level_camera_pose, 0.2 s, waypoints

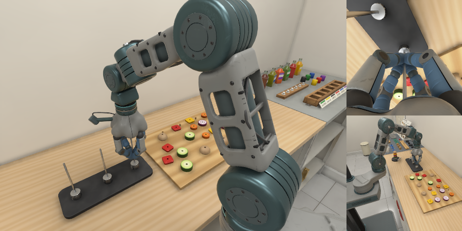R -134 435 484, 0 100 0, 63 0 78, 0, tips 0 -8 157, 8 0 157, 0 9 158, -9 0 157. Base. Camera 516, 0 52 86, 100 1 0
R467609371500600500563500578000t500500500i500500500m500500500r500500500 B500500500

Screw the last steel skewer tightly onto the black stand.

R467609371500600500592500539000t501524483i467502475m500464473r532500475
